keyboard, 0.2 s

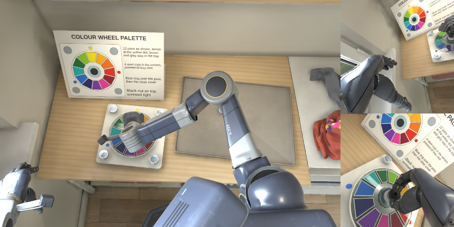R -153 1017 392, -1 100 0, -19 0 98, 25, tips 15 26 124, 24 67 126, 6 66 125, -10 43 56, -22 42 51. L -378 795 129, 0 100 0, 33 0 -94, 96, tips 15 12 123, 21 -106 124, 4 -106 125, -13 -107 122, -28 -104 102. Base. Camera 1847, 0 91 41, 100 0 0

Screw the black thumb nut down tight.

R> e23 x15 thumb 0 3 -1
